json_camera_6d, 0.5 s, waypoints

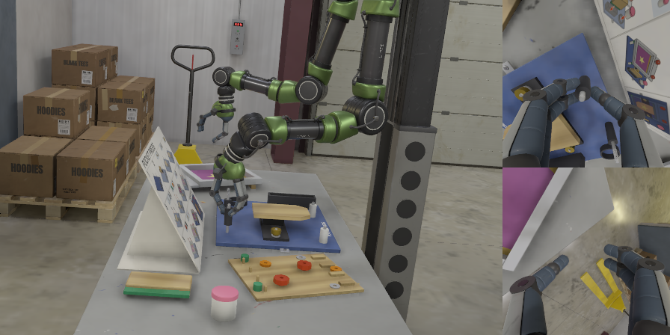R -168 -133 2301, -54 75 38, -76 -63 16, 52, tips 0 -35 145, 12 34 146, -12 34 147. L -65 114 1610, -5 98 21, -89 -14 44, 12, tips 0 13 145, 12 -17 146, -12 -15 146. Base. Camera 587, 8 -97 -24
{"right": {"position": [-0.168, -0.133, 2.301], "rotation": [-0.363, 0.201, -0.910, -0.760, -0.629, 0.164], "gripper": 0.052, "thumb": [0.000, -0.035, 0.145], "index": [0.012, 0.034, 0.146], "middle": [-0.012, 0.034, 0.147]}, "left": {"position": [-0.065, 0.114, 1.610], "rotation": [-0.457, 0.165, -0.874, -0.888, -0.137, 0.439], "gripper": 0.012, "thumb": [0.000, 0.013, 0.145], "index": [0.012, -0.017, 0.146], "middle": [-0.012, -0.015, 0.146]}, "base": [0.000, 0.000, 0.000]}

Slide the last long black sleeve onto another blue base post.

{"right": {"position": [-0.168, -0.133, 2.301], "rotation": [-0.363, 0.201, -0.910, -0.760, -0.629, 0.164], "gripper": 0.052, "thumb": [0.000, -0.035, 0.145], "index": [0.012, 0.034, 0.146], "middle": [-0.012, 0.035, 0.147]}, "left": {"position": [-0.066, 0.136, 1.616], "rotation": [-0.457, 0.163, -0.874, -0.888, -0.139, 0.438], "gripper": 0.000, "thumb": [0.000, 0.007, 0.143], "index": [0.012, -0.010, 0.143], "middle": [-0.012, -0.010, 0.144]}, "base": [0.000, 0.000, 0.000]}
